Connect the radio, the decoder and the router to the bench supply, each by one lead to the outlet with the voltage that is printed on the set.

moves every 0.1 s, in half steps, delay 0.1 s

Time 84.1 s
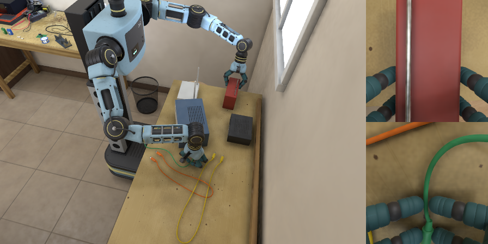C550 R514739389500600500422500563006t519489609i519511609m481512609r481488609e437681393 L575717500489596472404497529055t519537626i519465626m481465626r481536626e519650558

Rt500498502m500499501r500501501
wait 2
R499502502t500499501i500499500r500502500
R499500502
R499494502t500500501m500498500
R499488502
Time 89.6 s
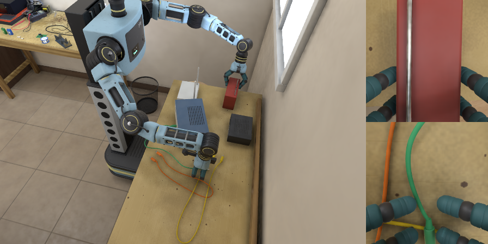C550 R518736378490599504516497599018t519483609i519517609m481517609r481483609e450679397 L575717500489595473404497529055t519537627i519466626m481465626r481536626e519649558

R484504502492466477500
R488508502494476483500
R493510501
hold
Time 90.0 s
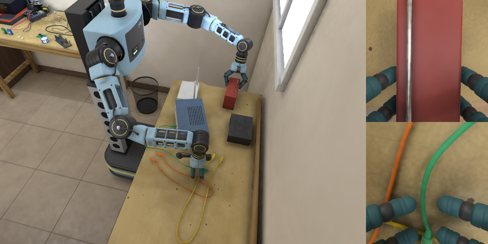C550 R517738378500600500501500600018t519483609i519517609m481517609r481483609e442681394 L575717500489595473404497529055t519537627i519466626m481465626r481536626e519650558

R499504502500498500500
hold
hold
hold
R499498502t500504501i500495500m500495501r500505501
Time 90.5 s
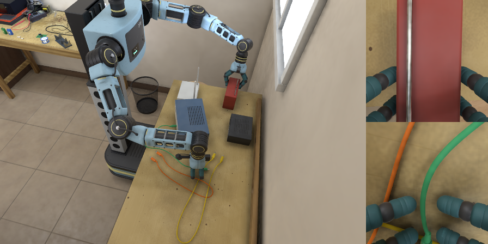C550 R517738378500600500500500600018t519483609i519517609m481517609r481483609e442681394 L575717500489595473404497529055t519537627i519466626m481465626r481536626e519649558

hold
Rt500505500i500495500m500495500r500505500
Rt500505500i500495500m500495500r500505500
Rt500505500i500495500m500495500r500505500
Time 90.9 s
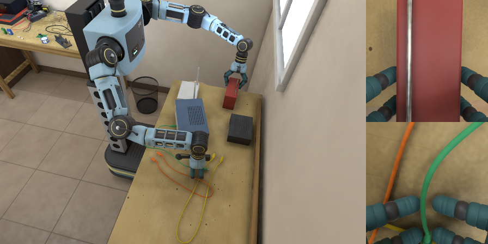C550 R517738378500600500500500600005t519489609i519511609m481511609r481489609e442681394 L575717500489595473404497529055t519537627i519466626m481465626r481536626e519649558

Rt500505500i500495500m500495500r500505500
Rt500505500i500495500m500500499r500500499
Rt500505500i500495500
Rt500505500i500495500
